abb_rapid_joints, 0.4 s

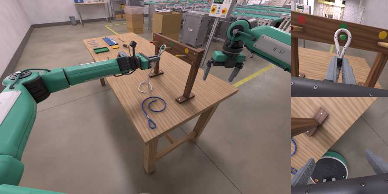R joints 100 44 -86 86 -84 102 -137, 652 -284 221, 0 0 -100, 0 -100 0, 110. L joints 87 34 -92 84 -145 -2 52, 792 15 246, 60 -80 -4, -80 -60 0, 11. Torso joints 539. Camera 139 9 536, 73 8 -68, 11 -99 0
T_ROB_R: MoveAbsJ [100.2,44.0,-85.7,85.6,-83.6,101.8,-137.5], vmax, fine, tool0;
T_ROB_R: g_MoveTo 110.0;
T_ROB_L: MoveAbsJ [87.3,33.6,-92.0,84.5,-144.6,-2.4,52.5], vmax, fine, tool0;
T_ROB_L: g_MoveTo 11.1;
Set_torso [539.4];

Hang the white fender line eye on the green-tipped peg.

T_ROB_L: MoveAbsJ [82.2,28.9,-86.8,78.7,-145.7,-4.3,48.9], vmax, fine, tool0;
T_ROB_L: g_MoveTo 0.0;
